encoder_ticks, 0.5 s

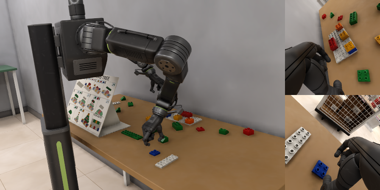R joints 76 57 -127 118 87 -76 -135, 238 -282 41, 0 0 -100, -96 -28 0, 28, tips 13 11 91, 13 67 91, 6 36 63, -9 34 55, -18 33 50. L joints 86 55 -119 103 96 -24 -25, 477 179 111, 1 0 -100, -45 89 0, 28, tips 13 -11 90, 13 -67 92, 5 -37 63, -8 -34 55, -18 -33 50. Torso joints 767. Base. Camera -147 -1202 506, 35 90 -25, 92 -38 -8
2918,2693,598,3391,3034,1181,514,28,13,11,91,13,67,91,6,36,63,-9,34,55,-18,33,50,3031,2677,693,3224,3146,1778,1759,28,13,-11,90,13,-67,92,5,-37,63,-8,-34,55,-18,-33,50,767,0,0,2048

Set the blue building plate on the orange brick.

2852,2648,596,3314,3008,1232,502,28,13,12,91,13,67,91,6,37,63,-9,34,55,-18,33,50,3031,2677,693,3225,3146,1778,1759,29,12,-11,91,13,-68,91,5,-37,62,-8,-34,55,-18,-33,50,767,0,0,2048
